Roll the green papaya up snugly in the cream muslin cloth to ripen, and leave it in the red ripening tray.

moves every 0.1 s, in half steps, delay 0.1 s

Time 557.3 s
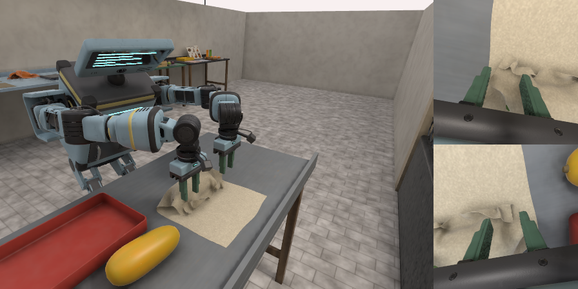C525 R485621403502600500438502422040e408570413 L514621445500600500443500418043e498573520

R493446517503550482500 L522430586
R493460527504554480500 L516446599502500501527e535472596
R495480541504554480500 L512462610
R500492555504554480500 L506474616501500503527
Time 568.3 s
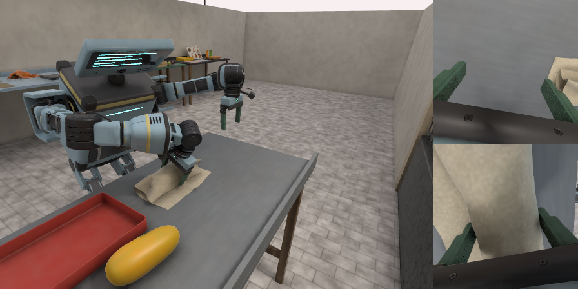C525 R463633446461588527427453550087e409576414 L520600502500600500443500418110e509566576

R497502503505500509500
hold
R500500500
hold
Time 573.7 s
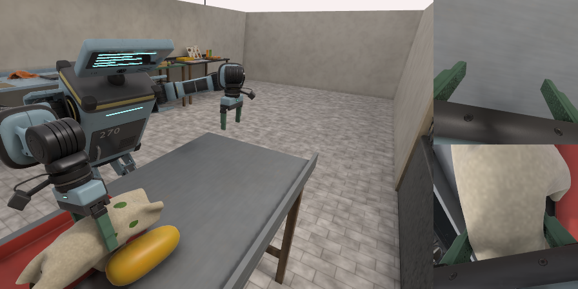C525 R446606338526595483421531553084e368563390 L520600502500600500443500418110e509565576

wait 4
R499494502
hold
hold
hold
R490502509
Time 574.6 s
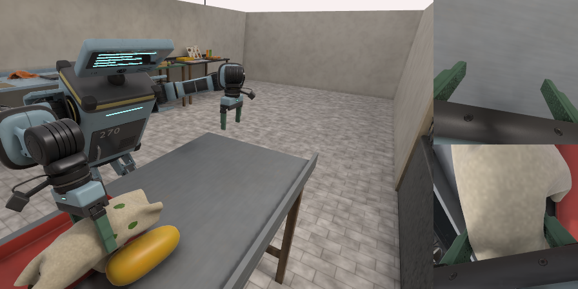C525 R446606338525595483421531553084e369564390 L520600502500600500443500418110e509565576

R478510516
R458524526
R446534535
R437544540
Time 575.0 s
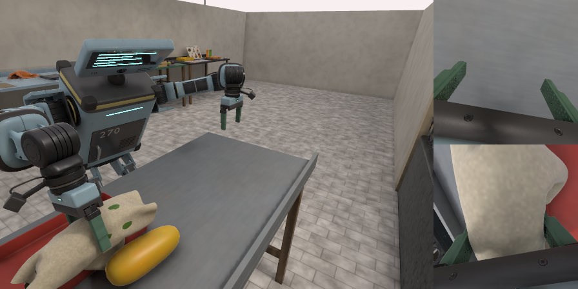C525 R440610342525595482421531553084e360564388 L520600502500600500443500418110e509565576

R438546543e415514494
R438544543e422512499
R438540543
R439540541
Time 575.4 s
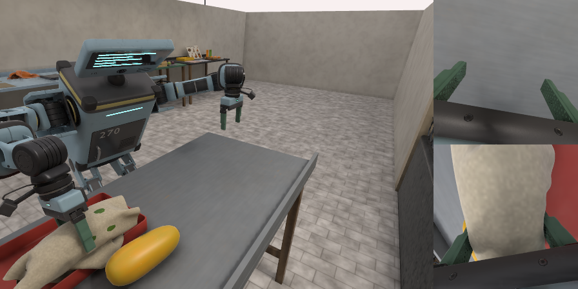C525 R426620350526595483421531553084e342568387 L520601502500600500443500418110e509566576

R442540538
R447538536
R451534533
R457526529
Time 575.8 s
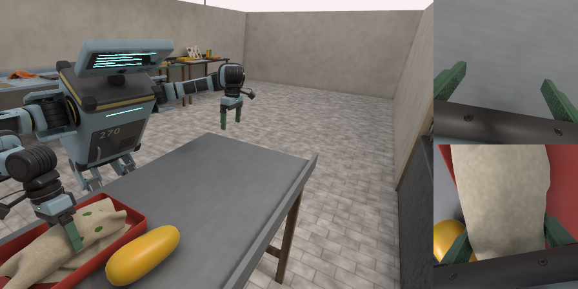C525 R414629358526595483421531553084e327573388 L520600502500600500443500418110e509566576

R463520525
R472512519
R482506512501500503500
R491500507507500509500
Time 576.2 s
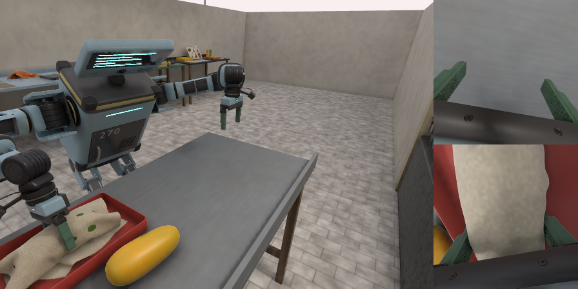C525 R407634363526595483421531553084e318577390 L520600502500600500443500418110e509566576

R493498506514500519500
R494498504521500531500e562478483
R493498506527500542500
R493498506530500546500
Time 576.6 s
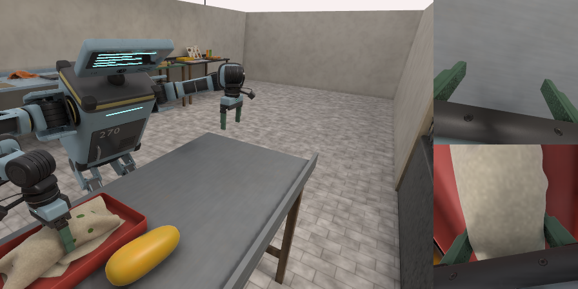C525 R405634364508600495417509555084e325574388 L520600502500600500443500418110e509565576

R493498506530500546500
R493498506525500537500e579492495
R496498505516500524500e558496497
R497498503508500512500
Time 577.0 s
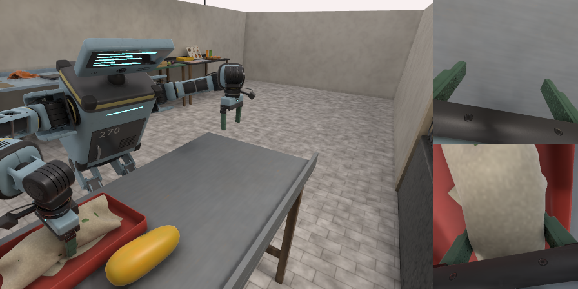C525 R404635365477596515420473553084e344572386 L520601502500600500443500418110e509565576

R497502501502500505520
hold
R500500500
hold
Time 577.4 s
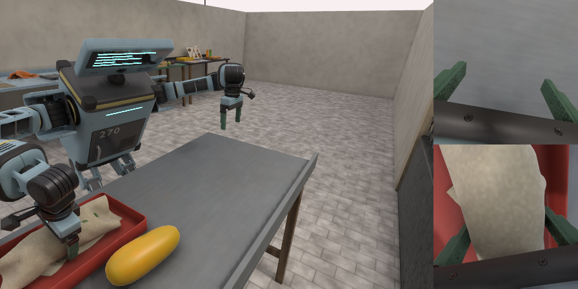C525 R404635365474595517421469553104e348572386 L520600502500600500443500418110e509565576

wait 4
R498502499
hold
R499502497
hold
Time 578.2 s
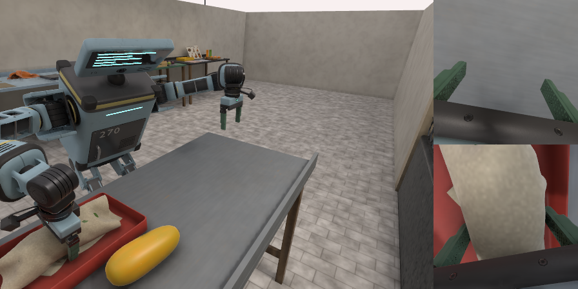C525 R404635365474595517421469553104e348572386 L520600502500600500443500418110e509565576

R500500500
hold
R503490499
R506476496498500499507
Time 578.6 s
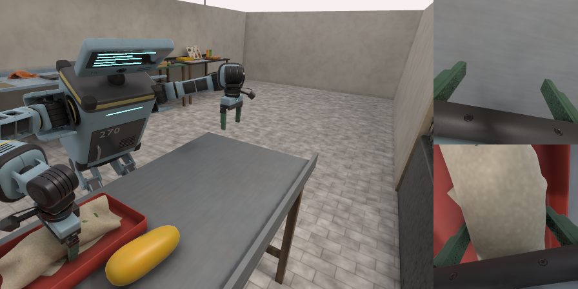C525 R404635365474595517421469553104e348572386 L520600502500600500443500418110e509565576

R515452491496498494500
R521430487494498489500
R518408488489500484500e486462507
R513396490485500478500e470458509
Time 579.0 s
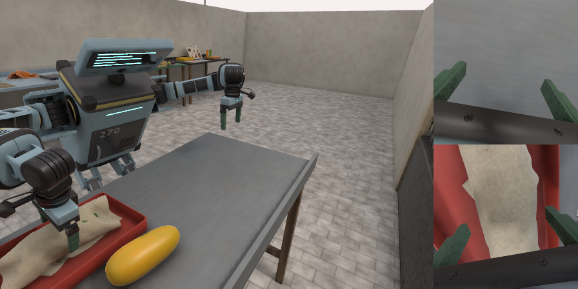C525 R407623363479597514419475553110e348568386 L520600502500600500443500418110e509565576

R506390496484500476500e460458511
R499396502485500478500
R497420503487500484500
R497448501492500488500
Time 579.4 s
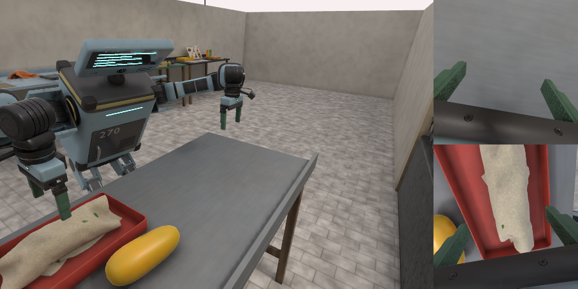C525 R408600362496600502417495555110e341560388 L520600502500600500443500418110e509566576

R498476499
R500492500
R500500500500500500500
R500500500
hold
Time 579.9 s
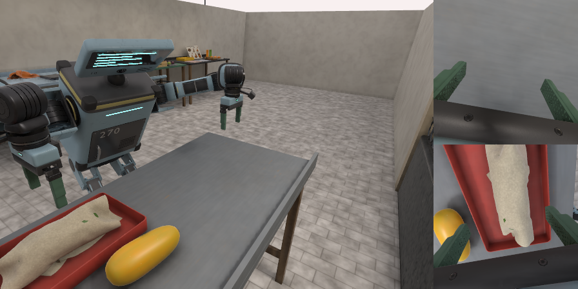C525 R408595362500600500417500555110e338558389 L520600502500600500443500418110e509565576

hold
hold
hold
hold
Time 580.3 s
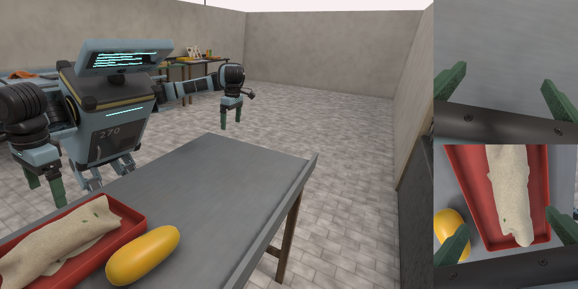C525 R408595362500600500417500555110e338558389 L520600502500600500443500418110e509565576

hold
hold
hold
hold
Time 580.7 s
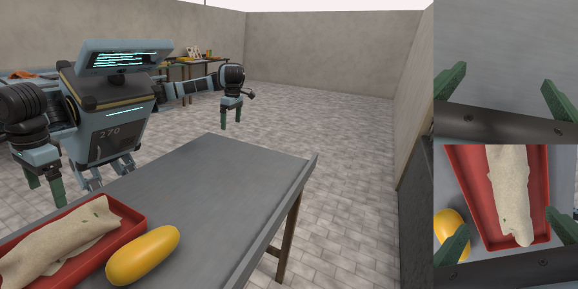C525 R408595362500600500417500555110e338558389 L520600502500600500443500418110e509565576

done
